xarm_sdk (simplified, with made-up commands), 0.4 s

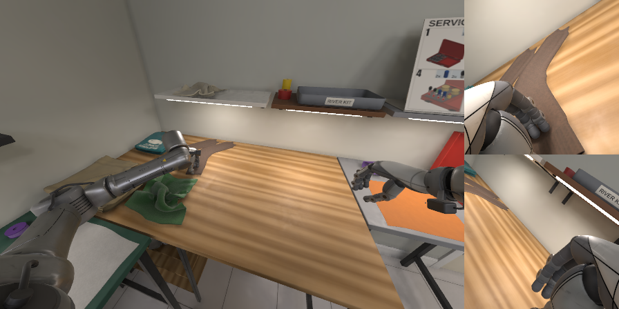R 544 -263 162, 23 12 -97, 87 42 26, 20, tips 16 32 134, 25 68 135, 6 69 136, -11 70 131. L 682 363 17, 0 0 -100, -98 -18 0, 39, tips 14 -23 134, 25 -78 136, 7 -78 135, -11 -79 131. Base. Head 15 33. Camera 140 23 499, 81 22 -55, 26 -97 0
right.set_servo_cartesian([544.1, -263.0, 162.5, 164.9, -0.2, 115.8])
right.set_gripper_position(165)
right.move_thumb(15.6, 32.4, 134.4)
right.move_index(24.5, 68.2, 134.8)
right.move_middle(6.4, 69.2, 135.5)
right.move_ring(-11.4, 69.7, 131.0)
left.set_servo_cartesian([682.0, 363.1, 17.5, -180.0, 0.0, -79.9])
left.set_gripper_position(319)
left.move_thumb(14.1, -23.1, 133.8)
left.move_index(24.6, -78.2, 135.8)
left.move_middle(6.7, -78.2, 135.3)
left.move_ring(-11.2, -79.2, 131.5)
base.move(0.0, 0.0, 0.0)
head.move(14.9, 32.9)

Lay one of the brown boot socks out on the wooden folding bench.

right.set_servo_cartesian([544.2, -262.8, 162.3, 164.9, -0.2, 115.8])
right.set_gripper_position(164)
right.move_thumb(15.4, 32.0, 134.6)
right.move_middle(6.1, 70.0, 135.3)
left.set_servo_cartesian([681.9, 363.1, 16.0, -180.1, 0.0, -79.9])
left.set_gripper_position(238)
left.move_thumb(15.1, -27.1, 133.8)
left.move_index(24.6, -72.2, 134.8)
left.move_middle(6.7, -73.2, 135.3)
left.move_ring(-11.2, -74.2, 131.5)
base.move(0.0, -0.1, 0.0)
